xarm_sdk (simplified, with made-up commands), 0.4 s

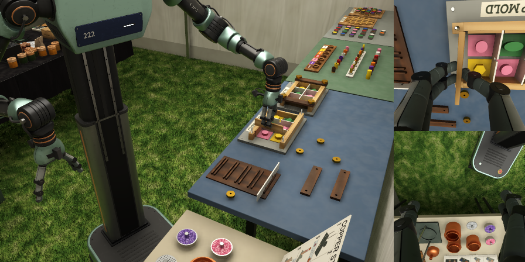R 269 -308 192, 0 0 -100, -38 92 0, 126, tips 0 -75 146, 12 74 147, -12 74 147. L 369 504 110, 2 -7 -100, -29 95 -8, 1, tips 0 10 145, 12 -9 147, -12 -9 146. Base. Camera 1168 -459 881, -67 50 -55, 62 79 -4
right.set_servo_cartesian([269.3, -308.5, 192.3, 179.8, -0.1, -157.5])
right.set_gripper_position(850)
right.move_thumb(0.0, -74.9, 145.6)
right.move_index(11.5, 73.7, 146.7)
right.move_middle(-11.5, 73.7, 146.7)
left.set_servo_cartesian([369.4, 504.1, 110.0, -175.6, 0.1, -162.9])
left.set_gripper_position(9)
left.move_thumb(0.0, 9.8, 144.7)
left.move_index(11.5, -8.6, 146.7)
left.move_middle(-11.5, -8.9, 146.2)
base.move(0.0, 0.0, 0.0)

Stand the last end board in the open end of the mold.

right.set_servo_cartesian([269.7, -308.9, 192.0, 179.7, -0.1, -157.5])
right.move_index(11.5, 73.6, 146.8)
right.move_middle(-11.5, 73.6, 146.8)
left.set_servo_cartesian([366.1, 513.3, 81.8, -175.6, 0.1, -158.9])
left.set_gripper_position(0)
left.move_thumb(0.0, -18.9, 126.1)
left.move_index(11.5, 15.7, 133.2)
left.move_middle(-11.5, 13.4, 134.1)
base.move(0.0, 0.1, 0.0)
